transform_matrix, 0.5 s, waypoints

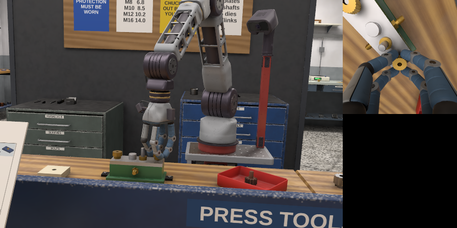R 770 -195 81, 0 0 -100, -82 58 0, 3, tips 19 -10 147, 18 9 147, -18 9 148, -18 -9 147. Camera 1750 -81 363, -98 -8 -17, -9 100 3
matrix: -0.575 -0.818 0.002 0.770 -0.818 0.575 0.000 -0.195 -0.001 -0.002 -1.000 0.081; gripper: 0.003; thumb: 0.019 -0.010 0.147; index: 0.018 0.009 0.147; middle: -0.018 0.009 0.148; ring: -0.018 -0.009 0.147

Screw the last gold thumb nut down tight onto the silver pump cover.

matrix: -0.916 -0.402 0.002 0.770 -0.402 0.916 -0.001 -0.195 -0.001 -0.001 -1.000 0.081; gripper: 0.000; thumb: 0.019 0.007 0.139; index: 0.018 -0.015 0.134; middle: -0.018 -0.016 0.134; ring: -0.018 0.015 0.134
